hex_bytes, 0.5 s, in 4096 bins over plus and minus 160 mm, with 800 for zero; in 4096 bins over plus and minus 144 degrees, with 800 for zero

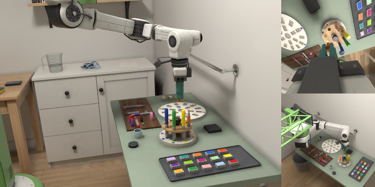R 140 388 1119, -1 100 0, -6 0 -100, 13. Base. Camera 1334, -2 32 95, 100 5 0

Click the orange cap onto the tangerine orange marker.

96EA3B8828027FC78FFEF800800800
